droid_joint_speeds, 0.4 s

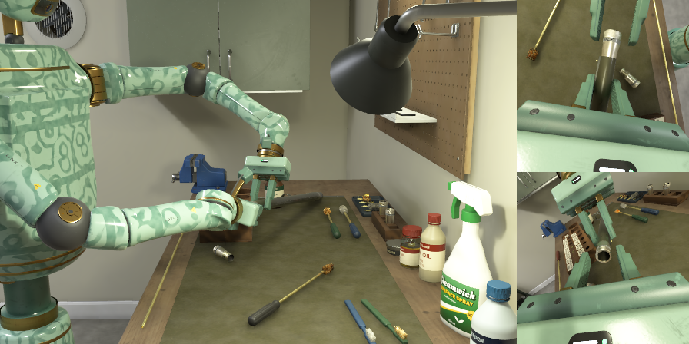R joints 48 1 -62 65 -83 41 110, 477 197 1052, 7 97 -22, 97 -12 -22, 43. L joints 99 52 -122 81 -62 67 72, 486 272 1040, -5 -54 -84, -99 12 -1, 28. Torso joints 452. Base. Camera 827 -1016 1397, -25 95 -20, 97 26 -1

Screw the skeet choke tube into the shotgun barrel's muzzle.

[-0.02, 0.26, -0.01, 0.31, -0.01, 0.01, 0.14, 0.61, -0.02, -0.01, 0.00, 0.01, -0.01, -0.06, 0.03, 1.00, 0.000, 0.000, 0.000, 0.000]
